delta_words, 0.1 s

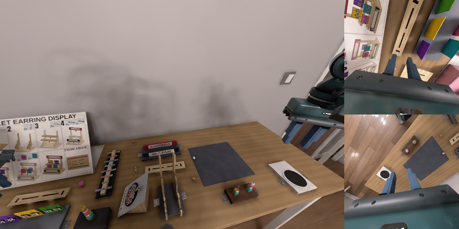R 360 239 245, 0 100 1, -92 -1 38, 31. L -597 431 206, 0 100 0, 29 0 -96, 28. Base. Camera 539, 0 52 86, 100 0 0

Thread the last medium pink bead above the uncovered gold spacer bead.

R right 0 open 1 L left 50 down 9 near 11 tipaway 0 B500500500
